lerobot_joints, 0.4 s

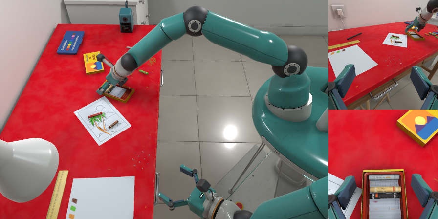R joints 53 50 69 105 -19 77, 444 -770 25, 23 -59 -78, -93 -36 0, 96. L joints -16 75 75 97 51 30, 583 -222 114, 16 -97 -18, -99 -17 0, 96. Torso joints 510. Camera 830 12 843, -44 -47 -76, -73 69 0
{"right_j1.pos": 52.8, "right_j2.pos": 49.9, "right_j3.pos": 68.8, "right_j4.pos": 105.2, "right_j5.pos": -19.0, "right_j6.pos": 77.3, "right_grip.pos": 100, "left_j1.pos": -16.0, "left_j2.pos": 75.4, "left_j3.pos": 75.3, "left_j4.pos": 97.2, "left_j5.pos": 51.2, "left_j6.pos": 30.3, "left_grip.pos": 100, "t1.pos": 509.8}

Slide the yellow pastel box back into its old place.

{"right_j1.pos": 50.9, "right_j2.pos": 40.6, "right_j3.pos": 78.9, "right_j4.pos": 103.1, "right_j5.pos": -20.4, "right_j6.pos": 80.5, "right_grip.pos": 100, "left_j1.pos": -16.0, "left_j2.pos": 75.4, "left_j3.pos": 75.3, "left_j4.pos": 97.2, "left_j5.pos": 51.2, "left_j6.pos": 30.3, "left_grip.pos": 100, "t1.pos": 509.9}
